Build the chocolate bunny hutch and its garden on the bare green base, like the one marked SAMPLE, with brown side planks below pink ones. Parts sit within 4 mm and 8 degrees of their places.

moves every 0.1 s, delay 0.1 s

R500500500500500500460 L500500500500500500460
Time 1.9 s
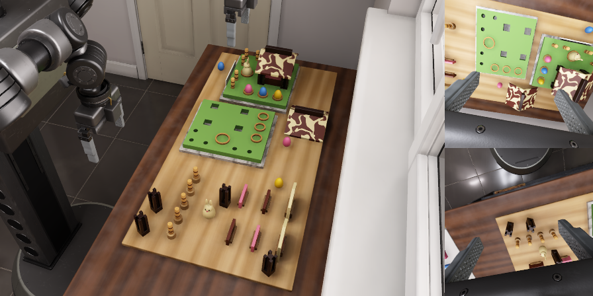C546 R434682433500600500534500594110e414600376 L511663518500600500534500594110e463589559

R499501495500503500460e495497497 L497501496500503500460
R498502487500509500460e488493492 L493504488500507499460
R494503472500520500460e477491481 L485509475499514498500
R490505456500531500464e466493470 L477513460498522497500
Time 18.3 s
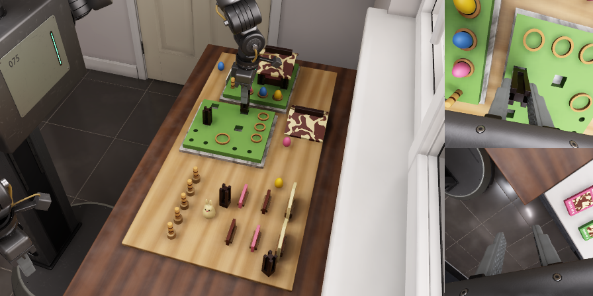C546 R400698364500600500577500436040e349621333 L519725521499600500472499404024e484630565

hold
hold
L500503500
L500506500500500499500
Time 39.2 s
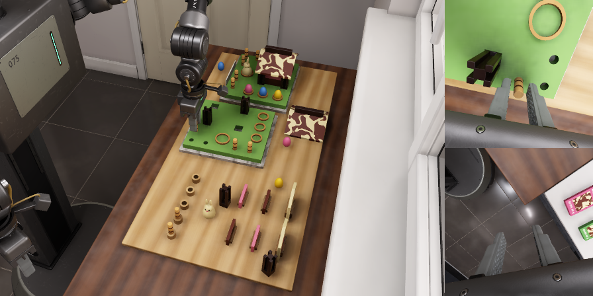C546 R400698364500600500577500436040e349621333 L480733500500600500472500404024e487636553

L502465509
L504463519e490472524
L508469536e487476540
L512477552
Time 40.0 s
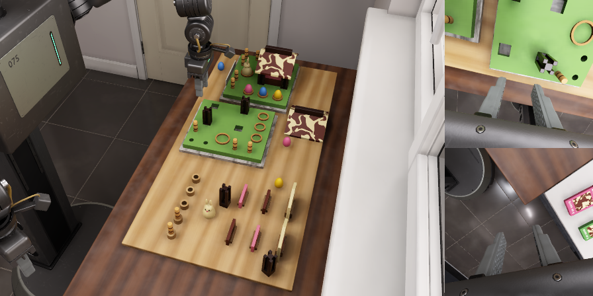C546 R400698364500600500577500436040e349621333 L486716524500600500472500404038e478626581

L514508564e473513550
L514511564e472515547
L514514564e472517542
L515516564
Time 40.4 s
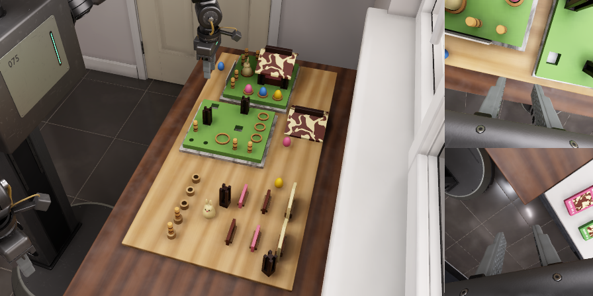C546 R400698364500600500577500436040e349621333 L491718549500600500471500404038e468631602

L514518562500501500500
L514520560
L512521554
L510521545
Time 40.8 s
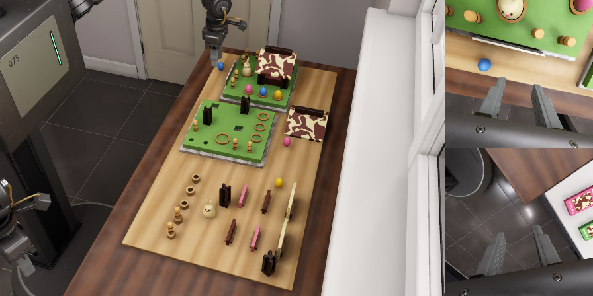C546 R400698364500600500577500436040e349621333 L497725573500600499470499404038e457639615

L507518530
L504515517
L502508506
hold
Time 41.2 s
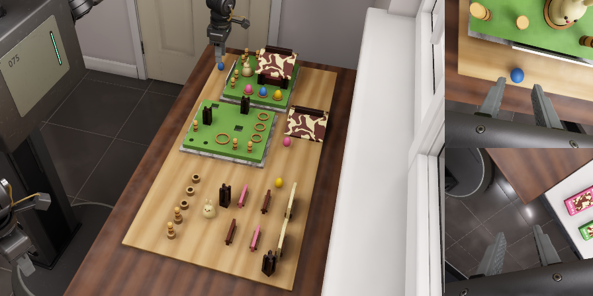C546 R400698364500600500577500436040e349621333 L500733587500600499470499404038e453643619

hold
hold
hold
L501504499
L501509499
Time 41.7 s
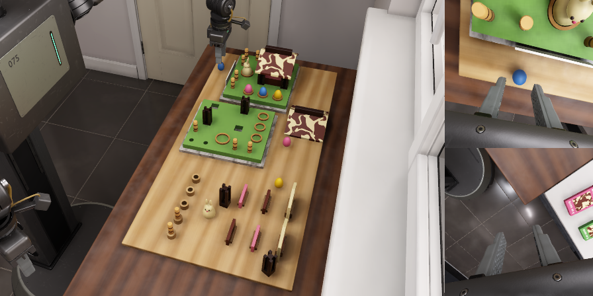C546 R400698364500600500577500436040e349621333 L500733587500600500470500404038e453644619

L500517499
L500521500
L500519500
L500513500500500500484
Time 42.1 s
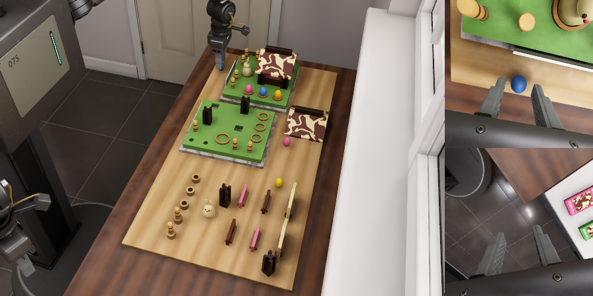C546 R400698364500600500577500436040e349621333 L500740587500600500470500404038e454645618

L500506500
hold
hold
L500499500
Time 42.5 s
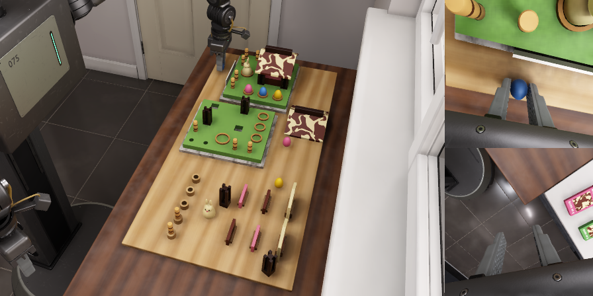C546 R400698364500600500577500436040e349621333 L500742587500600500470500405024e455646618

L500494500
L500487499
L501476496
L503467490
L508460477
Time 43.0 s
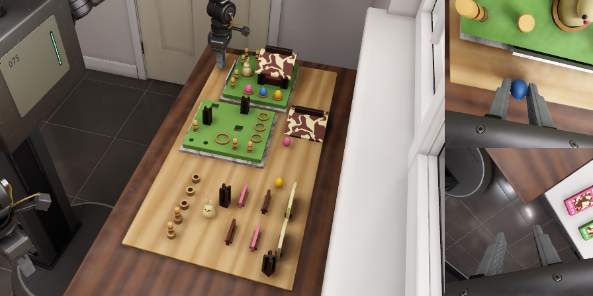C546 R400698364500600500577500436040e349621333 L500738586500600500470500404024e454645618

L513457463
L517461451
L519467444e531469460
L520474441e532470454
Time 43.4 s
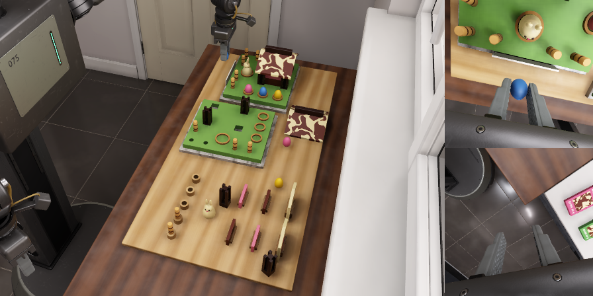C546 R400698364500600500577500436040e349621333 L505722574500600500470500404024e460638612

L521479441e531476451
L521484439500499500500e530485449
L522489437e528488446
L523493436e526492443
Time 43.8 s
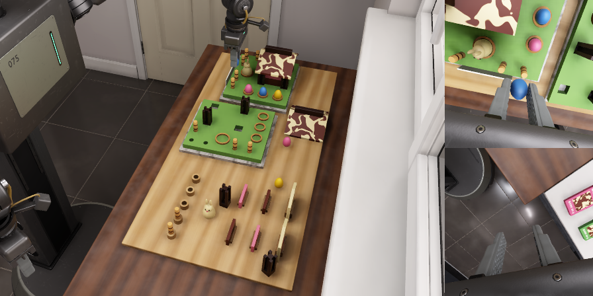C546 R400698364500600500577500436040e349621333 L513714551500600500471500404024e472629594

L522498437e524497440
L522504437e521502439
L521511438e518506437
L520520441500499499500
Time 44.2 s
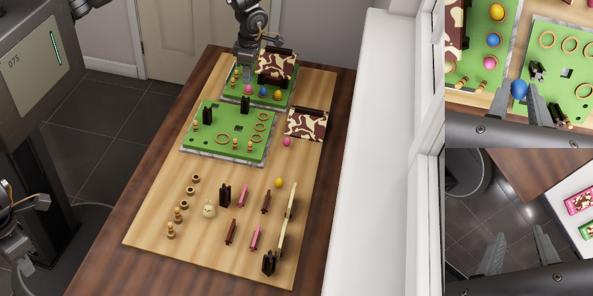C546 R400698364500600500577500436040e349621333 L521712527500600500471500404024e482627570

L519529447
L515537459
L510539473
L505533487
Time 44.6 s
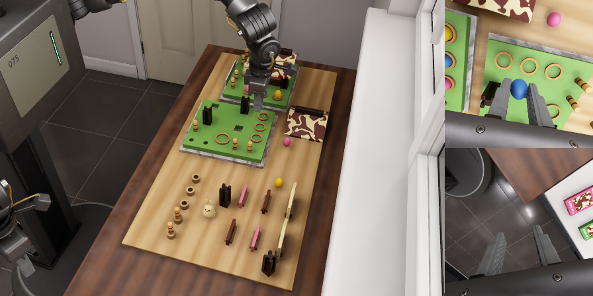C546 R400698364500600500577500436040e349621333 L528722506500600500472500404024e487634547

L502523496
L501511500
L500504501
hold
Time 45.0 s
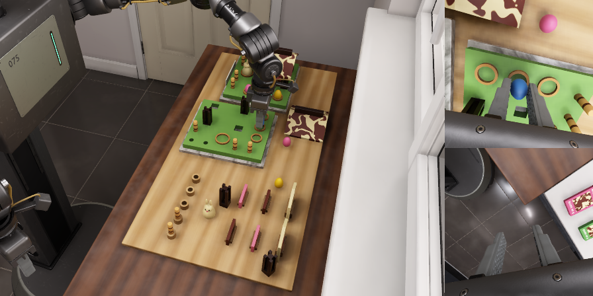C546 R400698364500600500577500436040e349621333 L530732502500600500472500404024e488641542

hold
hold
L500503501
L500506501
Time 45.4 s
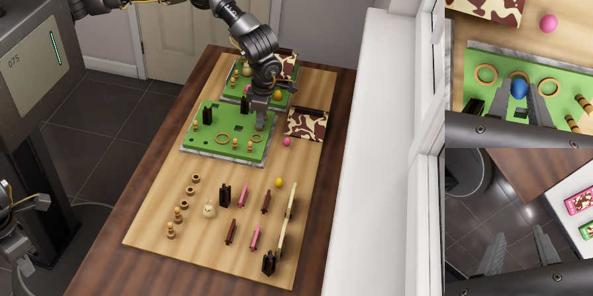C546 R400698364500600500577500436040e349621333 L530733502500600500472500404024e488641542

L500508501
L500507500
L500505500
hold
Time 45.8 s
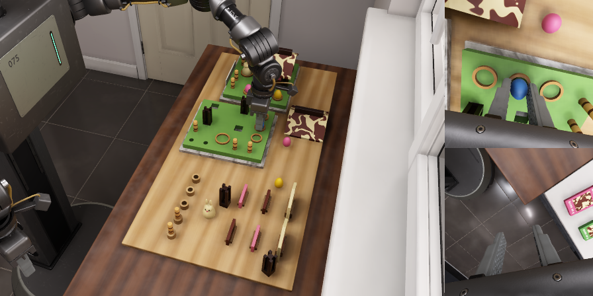C546 R400698364500600500577500436040e349621333 L530735502500600500472500404024e488643542

hold
L500500500500500501512
hold
L500500500500500500500
hold
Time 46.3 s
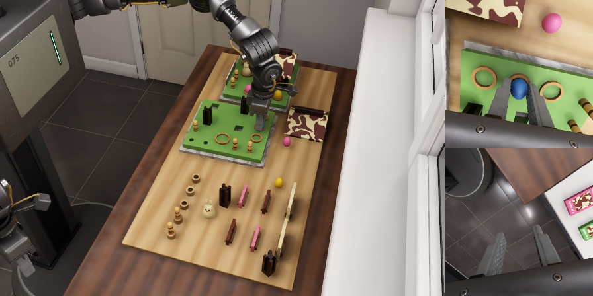C546 R400698364500600500577500436040e349621333 L530736502500600500472500404030e488643542

L500498500
L500486500
L498472501500500500504
L489459505
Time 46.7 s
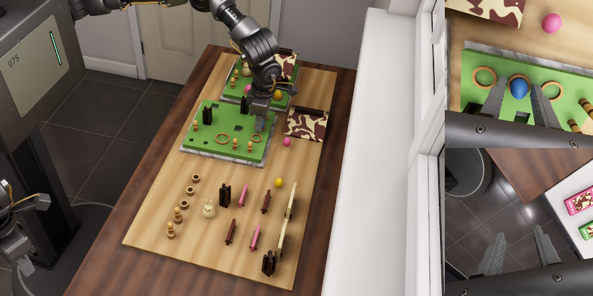C546 R400698364500600500577500436040e349621333 L530734502500600500472500404036e488642542

L476455510
L460456516e490462542
L449460521e486460545
L441466524e482461548
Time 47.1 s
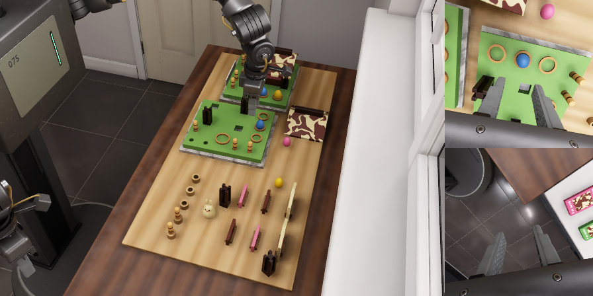C546 R400698364500600500577500436040e349621333 L522718505501600500472500404040e486630552

L438469525e481469546
L437473525e480474543
L437475526e478474538
L441480524e479477533
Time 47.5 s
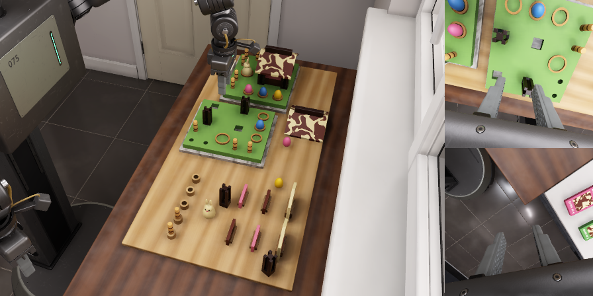C546 R400698364500600500577500436040e349621333 L499706514501600500472500404040e479618570

L447483522e481482528
L461488515e487490520
L475493510e491494513
L488497505e496497506
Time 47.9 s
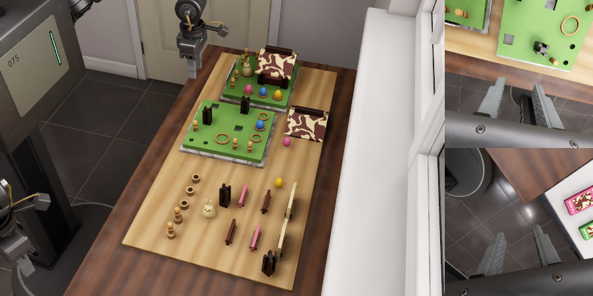C546 R400698364500600500577500436040e349621333 L479699523501600500472500404040e472610581

hold
L499500500500500501500
hold
hold
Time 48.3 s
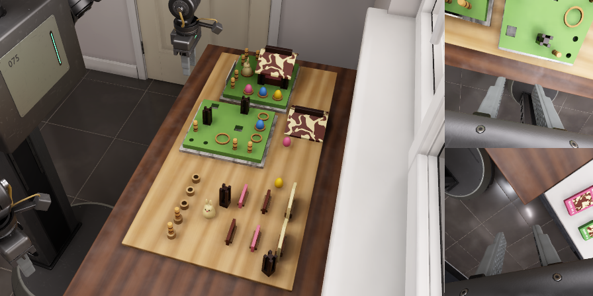C546 R400698364500600500577500436040e349621333 L476698524500600500472500404040e471610582

B500500503
B501500513
B501500528
B502500543
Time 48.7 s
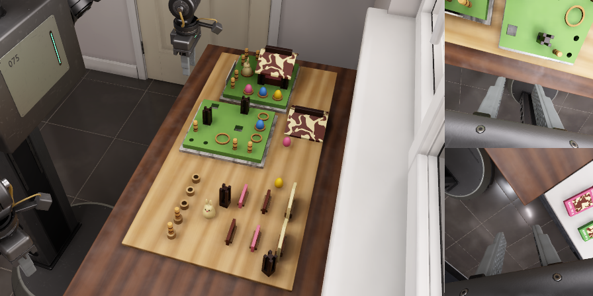C546 R402698364500600500577500437040e351621333 L476698525500600500473500404040e470610583

R502499502 L501500503 B502500555
L500500503 B503500565
B503500572
R500500501500499500500 B504500577
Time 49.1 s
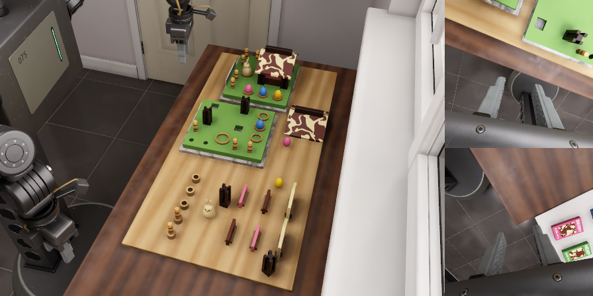C546 R421698372500600500586500449040e375621334 L470698542500600500488500401040e456610599

B503500579
B503500577
B503500573
B503500564
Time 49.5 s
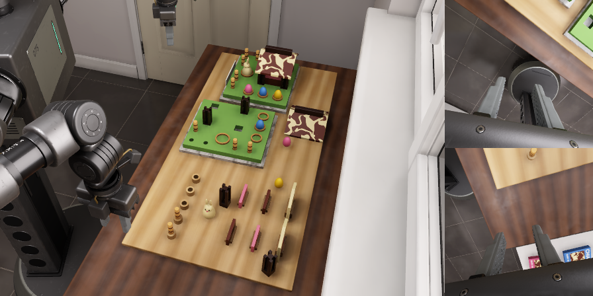C546 R446698389500600500595500470040e410621342 L457698566500600500510500400040e431610618

B503500553
B502500541
R500500498 B501500528
R499500498 L500500499 B500500513
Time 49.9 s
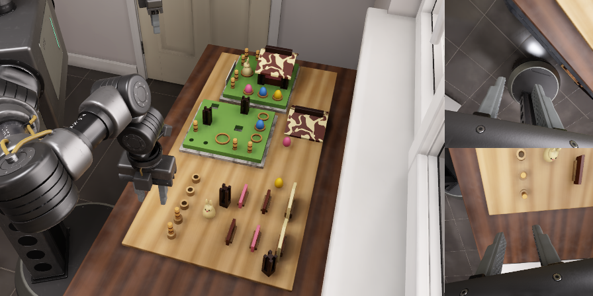C546 R462698405500600500599500485040e434620352 L445698581500600500525500403040e410610628

R498500498500501499500 L500500498
hold
L501499499
hold
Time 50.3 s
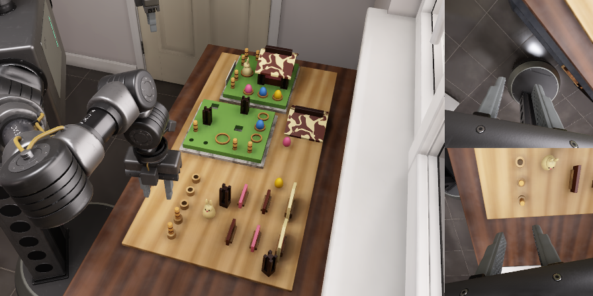C546 R464698407500600500599500487040e437621354 L443698583500600500528500404040e408610629

hold
hold
hold
hold
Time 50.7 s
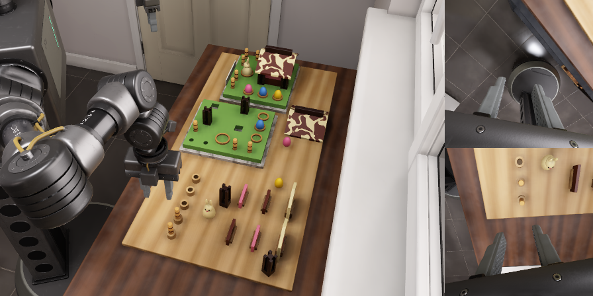C546 R464698407500600500599500487040e437621354 L443698583500600500528500404040e408610629

R506503504500502500500
R514506511500504500500
R528512521500507500500
R539517529500510500500
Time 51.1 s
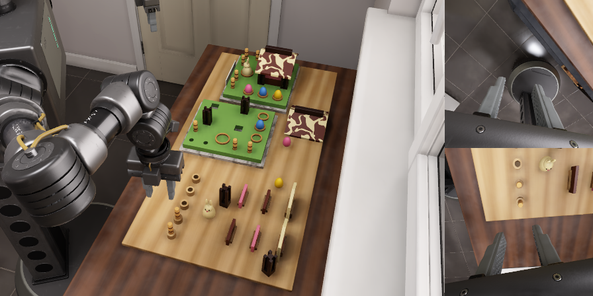C546 R466699408500600500599500484040e439620356 L443698583500600500528500404040e408610629

R547522534500513500500
R549525536500514500500e545498545
R549528536500514500500e543503547
R548530536501513499500e540509546
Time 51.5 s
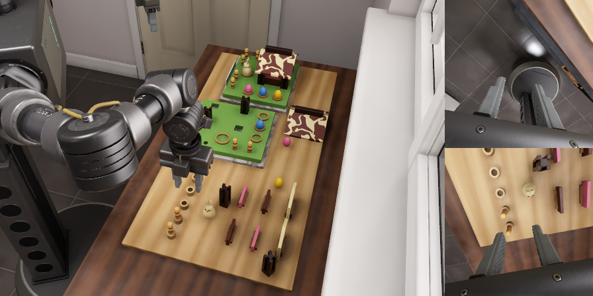C546 R482707420499600499595500469040e455618370 L443698583500600500528500404040e408610629

R541531531501511499500
R534530525501509499500
R522526515500506499500e519524519
R511518508500504499500e511521508
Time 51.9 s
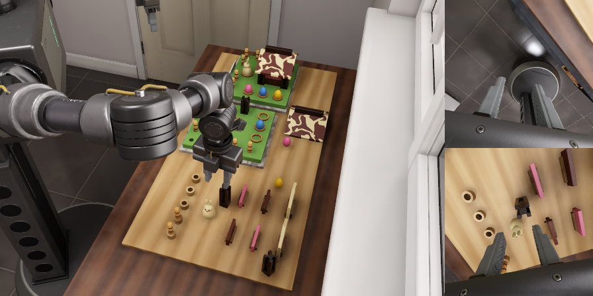C546 R499719433499600500589501455040e469623386 L443698583500600500528500404040e408610629

R503510502
hold
hold
hold
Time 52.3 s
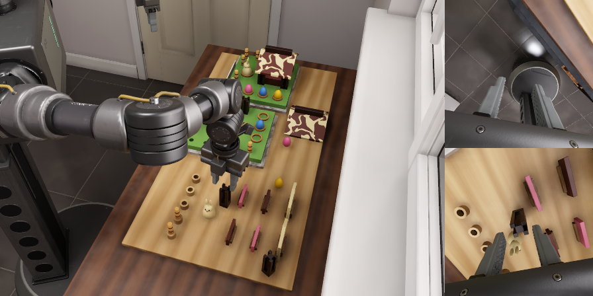C546 R502724435500600500588500452040e472628388 L443698583500600500528500404040e408610629

hold
R501504501500497500500
R502510501500496500500
R502518501500496500500
